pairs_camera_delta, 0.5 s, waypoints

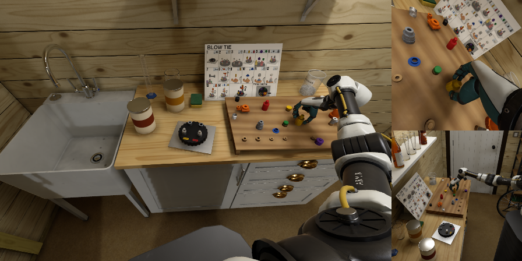R 488 -56 800, 1 67 74, -44 -67 60, 33, tips 15 23 124, 24 71 125, 6 72 125, -10 40 66, -21 39 60. Base. Head -21 48. Camera 1548, 0 -67 -75

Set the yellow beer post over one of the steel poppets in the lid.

position x=+0 y=+1 z=+0 rotation rx=+0.0 ry=+0.1 rz=-0.1 grip=-11 thumb thumb_x=+0 thumb_y=+3 thumb_z=+0 index index_x=+0 index_y=-7 index_z=+0 middle middle_x=+1 middle_y=-8 middle_z=+0 ring ring_x=+0 ring_y=+0 ring_z=+0 little little_x=+0 little_y=+0 little_z=+0 | base forward=+0 left=+0 turn_left=+0.0
